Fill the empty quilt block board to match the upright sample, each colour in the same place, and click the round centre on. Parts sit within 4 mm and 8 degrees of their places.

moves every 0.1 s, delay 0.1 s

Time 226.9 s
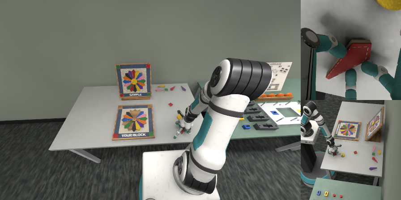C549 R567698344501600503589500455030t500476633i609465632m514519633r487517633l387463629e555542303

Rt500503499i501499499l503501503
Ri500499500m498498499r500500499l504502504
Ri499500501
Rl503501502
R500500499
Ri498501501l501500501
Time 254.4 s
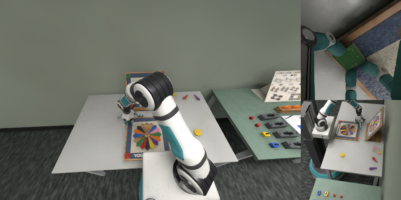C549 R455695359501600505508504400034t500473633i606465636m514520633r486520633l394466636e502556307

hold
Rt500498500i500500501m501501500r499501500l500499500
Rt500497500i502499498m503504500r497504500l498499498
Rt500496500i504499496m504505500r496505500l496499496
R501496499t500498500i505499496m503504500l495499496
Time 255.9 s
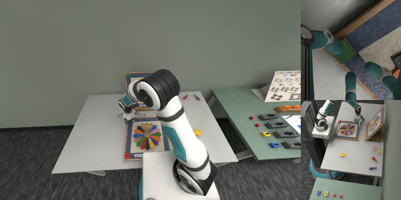C549 R459689357500600506503506400043t500470633i612464630m517524633r482524632l388464630e505552304

R549488481500520501500t500499500i499500501m499499499r501499499l501500501
R556495481500523500500t500500499i496501503m499499499r501499499l502501502
R559499483500524500500t500501500i500500501m500499500r500499500l499500500
R559500486500524501500t500499500l499500499
R560500490500525501500t500500501i499501501m500499500r500499500l502500502
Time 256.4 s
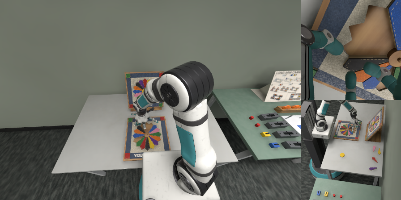C549 R486685348501600506464506407041t500470632i611464631m516522632r483523632l388464630e520541296

R561499494500526500500t500502500i501500499m500500501r500500501l500500499
R560499499500526500500
R559499504500526500500t500502500m500501500
R559500509500526500500
R558499515500527500500l498499498
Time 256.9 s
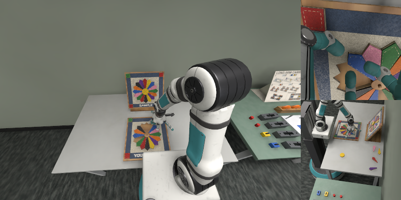C549 R518685348501600505425504434040t500472632i612464629m517523633r483522633l391465633e533537292

R556499521500527500500l498499498
R554499526500526500500
R552500532501526500500
R550499537501526500500l496499496
R547499540500525500500
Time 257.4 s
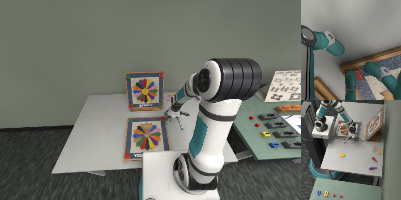C549 R546685361501600505403502477040t500472633i612464629m517523632r483522633l392465633e543539298

R544499543500525499500
R540500546501524499500
R538499548501524500500l494498494
R536499550501523500500
R533499551501523500500l496499496
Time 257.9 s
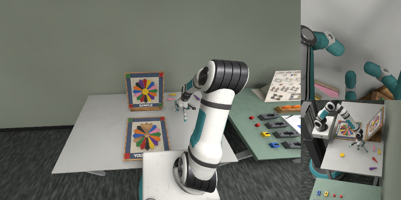C549 R568685385503600503403502523040t500472633i612464629m517523632r483522633l391465633e553547312

R530499553502522500500l496499496
R529499554502522500500
R528500554501522500500l496499496
R526502553501522500500
R522506549502519500500
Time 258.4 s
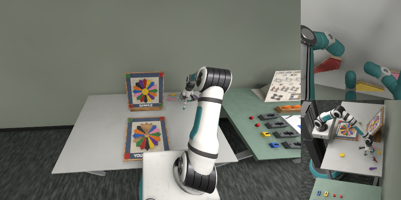C549 R583686414504600503420501560040t500472633i612464629m517523632r483522633l390465632e560563328

R518510543502516500500
R513510531501512500500
R508508519501507500500
R503504508
R500500501501501499500
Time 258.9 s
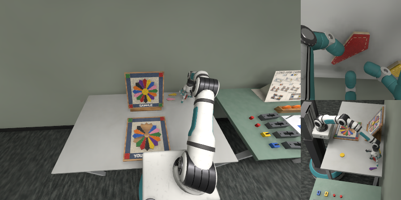C549 R590691431504600503436500577040t500472633i612464629m517523632r483522633l390465632e564583340

hold
R500499499
R500501500
R499507499
R498513499501499500500
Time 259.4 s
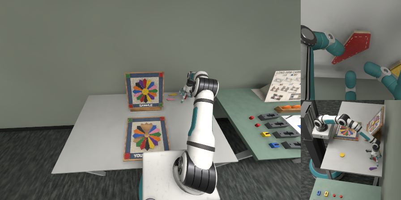C549 R590691432505600503436500577040t500472633i612464629m517523632r483522633l390465632e564584340

R498517499
R499516499t500502500m499499500r502498499l497499497
R499512499t500505500m497496500r504496499
R500506499
R500502499t500504500m497496500r503496500
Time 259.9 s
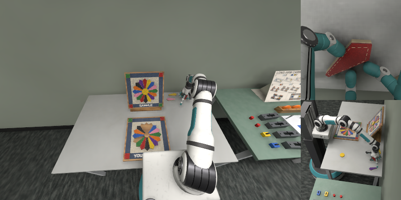C549 R589699432505600504436500577035t500475633i612464629m515521633r485520632l390465632e564587342

R500500499t500499500m500499500r503496500
Rt500499500r499500500
Rt500501499i498500502m499498499r500499499l498499498
Ri497501503r499500499l500499500
Ri496501504r500499499l501500501
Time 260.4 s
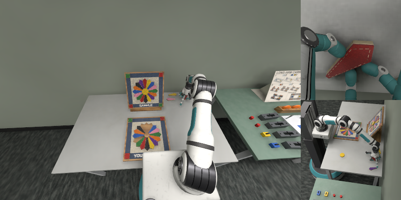C549 R589699432505600504436500577031t500476633i612464630m514519633r487518632l390465632e564588342

R500499499500500501500t500502499i494502505
Ri494502505l502501501
R500497499
R500493499i495502504l502500501
R499486496500501500500l504501503
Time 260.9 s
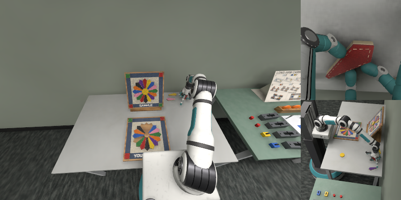C549 R589699432504600504436499577030t500476632i607465634m514519633r487518632l393465634e564588342

R497478490500504500500
R491472480501509500500
R485471467500515500500
R479477457500520501500
R475488450500524501500
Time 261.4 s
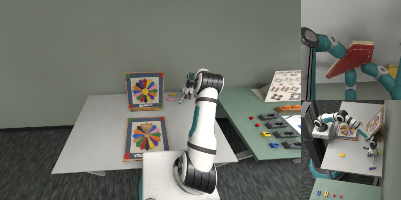C549 R585687421504600504449499586030t500476632i604466636m514519633r487518632l396466636e562574335

R472497447499527502500
R470499447499528502500
R468499450499528501500
R467499452499528501500
R465500454499528502500
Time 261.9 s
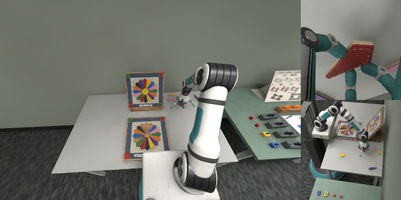C549 R569685394504600502497498600030t500476632i604466636m514519633r487518632l396466636e555554321

R464500457499528502500
R463499461499528501500
R462499464499528501500
R461499467499527501500
R460499470499526501500
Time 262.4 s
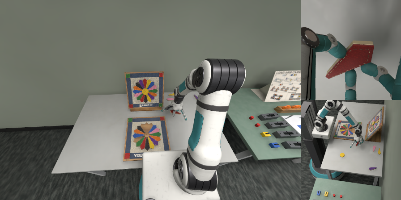C549 R550686373503600500547499588030t500476632i604466636m514519633r487518632l396466636e547545309

R459499473498526501500
R459500475498526501500
R458500478499526501500
R458499480499526501500
R457499481499525501500
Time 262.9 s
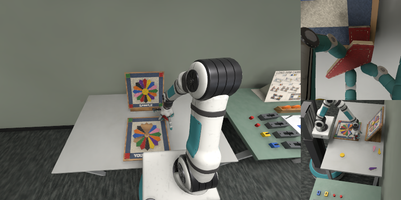C549 R527686360502600497583500556030t500476632i604466636m514519633r487518632l396466636e538541302

R457499483499524500500
R456499485499524500500
R455501486499524501500
R457504487498523501500
R462509489498521500500
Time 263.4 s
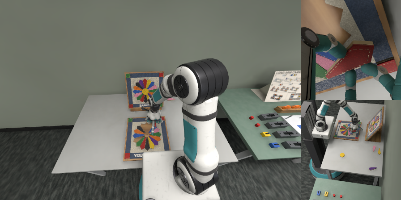C549 R504686351500600495599500515030t500476632i604466636m514519633r487518632l396466636e529541300

R470511492499516500500
R480510495500510501500
R490506497500506501500
R497503498
Rm500498499r501500500
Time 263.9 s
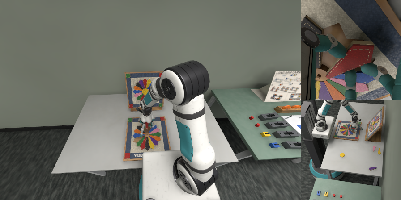C549 R492691348499600493600500493030t500476632i604466636m514519633r487518632l396466636e521544302

hold
hold
R501502499
R501506499500499500500
R501507497
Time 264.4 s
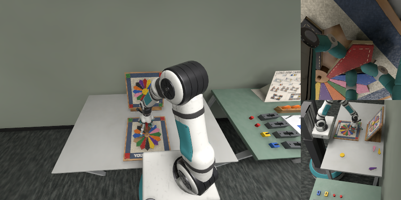C549 R491692348499600493600500493030t500476632i604466636m514519633r488518632l396466636e521545303

R501506494
R501503491
R501501490
hold
hold
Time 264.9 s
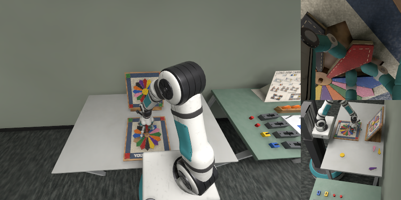C549 R491695345499600493600500494030t500476632i604466636m514519633r488518632l396466636e520545303

R501500499
Rt500501500r500499500
R501501499m500499500
Rt500499500m500501500r500501500
Rm501501500
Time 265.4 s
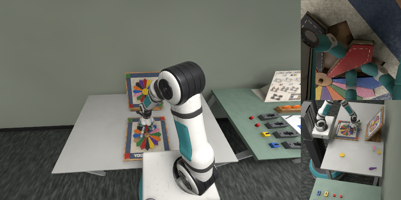C549 R491695345499600493600500494030t500476633i604466636m514519633r488518632l396466636e520545304

Rt500499500m501501500r499502500
Rt500498500m501501500
R501498499t500497500m502503500r498503500
R501496499r498502500
R501494499i504499497r498502500l496499497
R501495499i506498495r498502500l494498495
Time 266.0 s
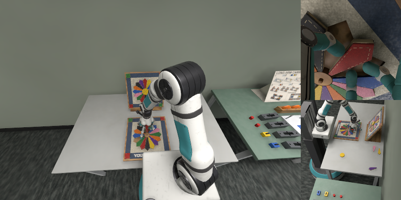C549 R492695345499600493600500494037t500473633i604466636m516522633r486521632l396466636e520545303

Ri507498494l493498494
Ri505498495l495498495
Ri504499497l496499497
R501499499501500500500i502499498
R501499500504499501500
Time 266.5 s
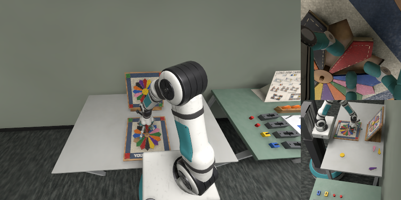C549 R492694345499600493600500494040t500472633i613464629m517523633r484523632l388463629e520545302

R502500501508497502500t500502500m499498500r500499500
R502502501t500505500m497496500r502496500
R502503500t500505500
R501502500t500505500m497496500r502496500
Rt500504500m497496500r503496500
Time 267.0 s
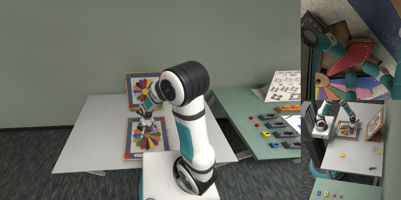C549 R492695346498600500600502496033t500476633i608465633m515520633r485520632l387464629e520544301

Rt500499499m500499499
Rt500499499r503496500
Rt500503498m499497498r500499499
Ri502499498r500500499l502501502
Ri501500499l503501503
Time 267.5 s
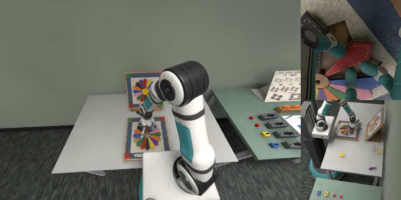C549 R492695346498600500600502496029t500476633i608465633m514519633r488517632l387464629e520544301

Rl504501503
Ri501500499l503501503
R501496498499501500500i501499499
R501494498497501499500m498497498l504501503
R501495498i502499498l502500502
R501499499
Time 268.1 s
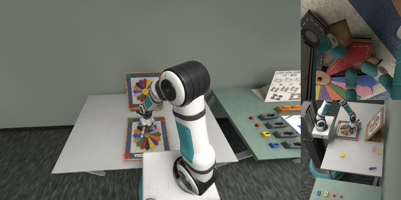C549 R492693345499600498600501496028t500478633i606465636m513519633r488517632l393465634e521544301

R501502499m499497499l502501501
R501504499i502500498m499498499l501501501
R501504499t500501500i502500499m500499500
Rt500499500i501499499m501501500l498499499
Rr499501501
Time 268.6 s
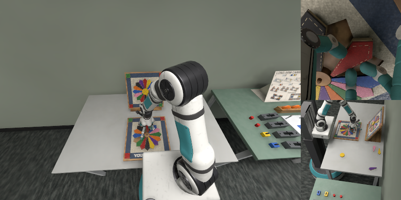C549 R492694345499600498600501496028t500477633i604466637m512519633r488517630l394466635e520544302

Rm501502500r498502502
Rt500498500m501502500r498503502
Rt500496500m502503500r497505502
R501497499t500496500i500501500m503503500r495507502l499500499
R501494499t500497500r495507503
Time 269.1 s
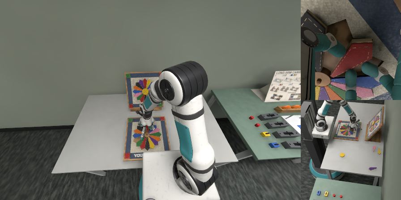C549 R492695345499600497600501496033t500474633i605465636m514522633r487518630l393465635e520544302

Ri502500499r497504502l498499498
Ri505498496r499501501l496499497
Ri506498495r500499500
Ri505498495
Rl496498496
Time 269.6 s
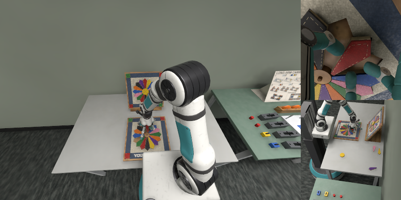C549 R492693345499600498600501496040t500472633i610464632m516523633r483523632l391465633e521544301

Ri503499497m500499500l496498496
hold
hold
R501499499l499500499
Ri503499497
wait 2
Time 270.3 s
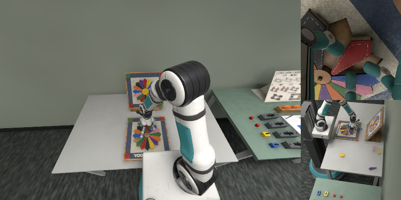C549 R492693345499600498600501496040t500472633i611464631m516522633r483523632l388463629e521544301

R501500500501494500500
R502501501502489500500t500502499i502500498m499498500r501499500
R502502501502492500500t500506499m497496500r503496500
R501503500t500505500m497496500
R501502499t500504500m497496500r503496500
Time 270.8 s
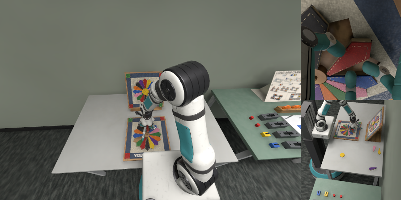C549 R492694346499600500600501506034t500475632i611464631m515520633r485521632l387463629e521544301

Rt500499500m500499500r503496500
Rr503496500
Rr503496500
Rr503496500
Rt500502499i502499498m499499499r500499499
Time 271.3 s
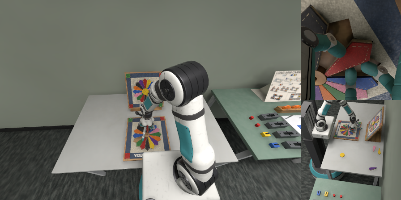C549 R492695345499600500600501506029t500475633i610464632m514519633r489516633l387463629e520544302

Ri500500499m498498499r500500499l504501503
Rt500503499i499500501r500500499l506502505
Ri499500501
R501496498498502499500l504501503
R501494498497503499500m500497499l504501503
R501495498498502499500i499500500l503501503
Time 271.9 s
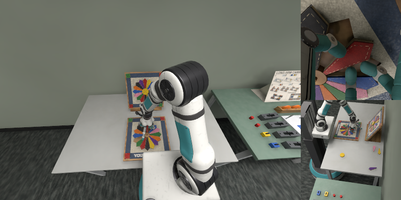C549 R492694345500600498600500505028t500476633i608465633m513519633r489515632l392465633e520544301

R501499499499501500500l502501502
R501502500
R501504500i498501501m499499500l502501501
R501503499t500499500i500500501m500501500r499502500l499500499
R501503499t500496502i504499497m502504500r496505501l494498495
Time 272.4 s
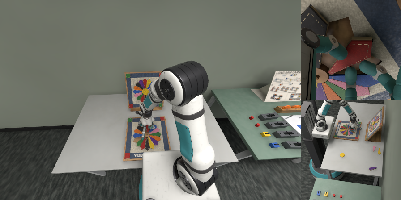C549 R492694345500600496600500503024t500479631i607465634m513517632r490515632l396466636e520544302

Rt500493502i506498495m504506500r494508501l492497494
Rt500493503r494508502l493498494
Rt500493504i503499497r494508503
R500499499t500498501r498503501l499500499
R501495499i501500499
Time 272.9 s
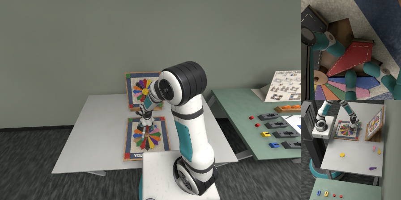C549 R492695345500600496600500503039t500472632i612464630m516522632r484522632l389464631e520545303

R501493499l498499498
R501494499l496499496
hold
hold
hold
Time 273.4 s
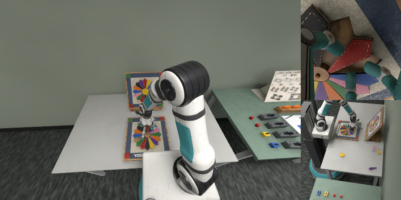C549 R492693345500600496600500503041t500472633i613463629m517523633r483523633l390465632e521544301

R500501501500500495500
R500502502500500490500t500502500m499499500r501499500l497499497
R500503501501500492500t500505500m497496500r503496500
R501503500t500505500
R501502499t500505500m497496500r503496500
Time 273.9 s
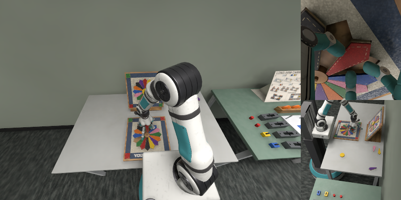C549 R492694345510599497599490503036t500475633i613463629m515521633r485521633l390465632e517546302

Rt500499500m497496500r503496500
Rm500499500r503496500
Rr503496500
Rm501501499r503496500
Rt500502499i499500501m499498499r500499499l499499498
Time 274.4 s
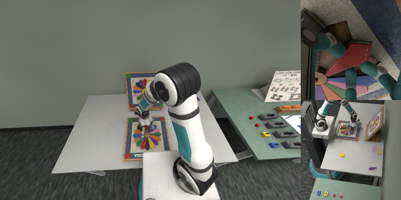C549 R492695346510599497600491503030t500474633i613463629m514519633r488516633l389464631e517546303

Ri497501503l501500500
Ri496501504m498497499r500500498l502500501
R501499499500500500500t500502499i495502505l502500501
R501496499498502501500i494502505l501500501
R501494499497503501500i497501502r500499500l501500501
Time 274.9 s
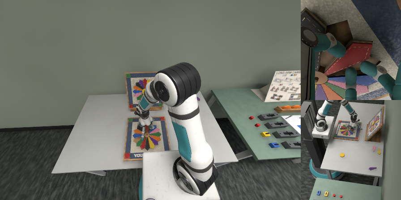C549 R492695345509599496600491503028t500475633i609465633m513518633r489516632l392465634e517546303

R501495499498502501500i499500500
R501498499i498500501
R501502499
R501504499
R501503500t500501500i501500500m500499500
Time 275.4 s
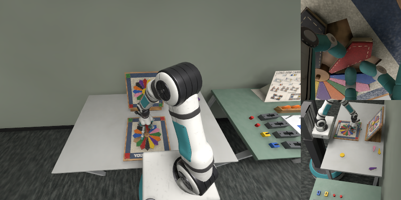C549 R492694345508599493600492500027t500476632i605466636m512518632r489515632l393465634e518546303

R501502500t500499500i502500499m501500500r500501500
Rm501501500
Rt500498500r499502501
Rt500498500m501502500
R501499500t500496500m502503500r497504502
R501497499t500497500m502503500r496506502
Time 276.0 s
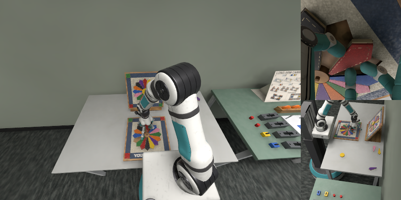C549 R492695345508599493600492500029t500474632i606466635m513519632r488515630l393465634e517546304

R501494499t500499500m502503500r496506502
Ri502499498m502502500l499500499
Ri504499496r498503500l497499497
R501499499i505498496r499502500l496499496
Ri505498496l496499497
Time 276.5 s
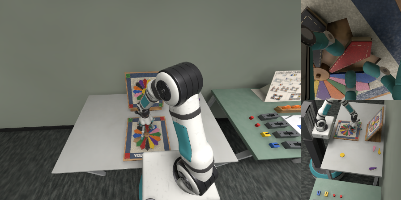C549 R492693345508599493600492500039t500472632i607465634m516522632r484521633l393465634e518546303

R501499499501500501500l494498494
R501500500504498505500l496499497
R502501501507496508500t500502500m499499500r501499500l497499497
R502502500505497506500t500505500m497496500r503496500
R501502499i501500499
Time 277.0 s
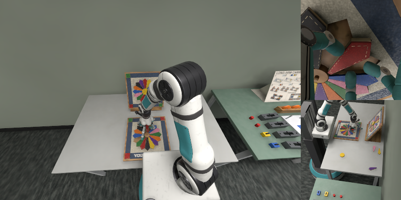C549 R492694346501600499600499503039t500473632i612463630m516522632r484522633l388464630e520544301

R500502499t500504500m497496500r503496500
Rt500498500m497496500r503496500
Rm501500500r503496500
Rr503496500
Rr503496500
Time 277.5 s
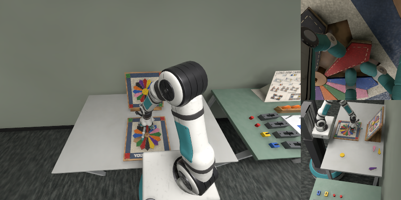C549 R492695346500600500600500504030t500474632i611464631m512519633r488517633l388464630e520544302

Rr503496500
Rr503496500
Rr502498500
Rt500503499i500500499m499498499r501499498l502500501
R502496499498499500500i499500501l504501504
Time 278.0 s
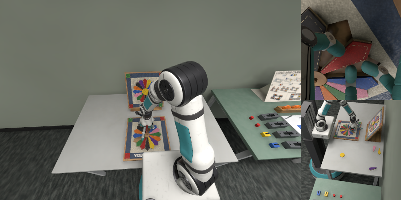C549 R492695346500600500600500504029t500473632i611464631m514520633r491513634l388464629e520544302

R503494499496499500500i498501502m498498499r501498498l505502505
Rl505502504
Ri499500501r500498499l502501502
R501501499t500502500
R501504499r500499500l501500501
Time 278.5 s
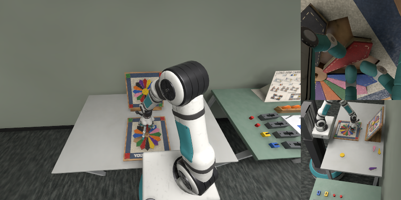C549 R493693345500600496600500505024t500476632i609465633m513518632r492512632l394466635e521544302

R501504499t500501500i501500499m501501500r498502500l501500500
Rt500498500i503499497m502503500r495508501l497499497
Rt500497500m504505501r492511501l494498494
Rt500496500m504505502
Rm504505502
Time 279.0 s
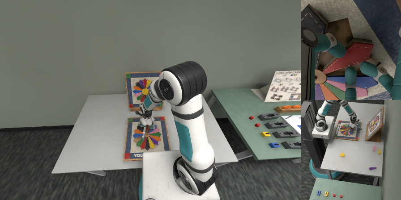C549 R493695345500600496600500505033t500474633i608465634m514520631r486519632l390464631e520545303

Rt500499500i504499496m502502501r498503500
R501496499
R501493499i503499498
hold
R501497500i504499496
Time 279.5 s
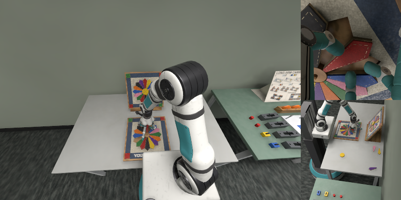C549 R493694345500600496600500505040t500472633i608465633m517523633r483523632l388464629e521544302

hold
hold
R507492498
R516484498500501500500
R530481498
